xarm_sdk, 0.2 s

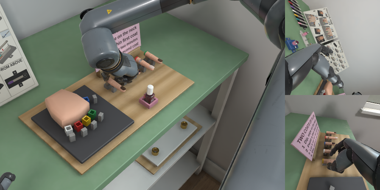R 522 -338 72, 42 -11 -90, -52 -84 -13, 13, tips 17 26 123, 25 67 125, 6 44 75, -13 40 67. L 441 168 267, 48 -86 15, -86 -43 28, 96, tips 17 13 122, 29 -106 123, 6 -107 125, -18 -107 121. Base. Camera 133 280 702, 31 -65 -69, -87 -49 8
right.set_servo_cartesian([522.4, -338.0, 71.7, -171.6, -24.3, -35.1])
right.set_gripper_position(116)
right.move_thumb(17.1, 25.7, 123.4)
right.move_index(25.3, 66.7, 124.9)
right.move_middle(5.6, 43.9, 75.2)
right.move_ring(-13.1, 40.4, 67.1)
left.set_servo_cartesian([441.4, 168.0, 266.7, 62.3, -71.7, 55.6])
left.set_gripper_position(850)
left.move_thumb(16.8, 12.6, 122.0)
left.move_index(29.1, -106.0, 123.5)
left.move_middle(5.6, -106.9, 124.6)
left.move_ring(-18.0, -107.0, 121.0)
base.move(0.0, 0.0, 0.0)

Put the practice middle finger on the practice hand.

right.set_servo_cartesian([527.4, -341.8, 58.4, -171.5, -24.3, -35.1])
right.set_gripper_position(115)
right.move_thumb(17.0, 26.5, 123.4)
right.move_index(25.9, 66.4, 125.3)
right.move_middle(5.6, 43.9, 75.4)
right.move_ring(-13.0, 40.2, 66.6)
left.set_servo_cartesian([441.3, 168.1, 266.8, 62.2, -71.7, 55.7])
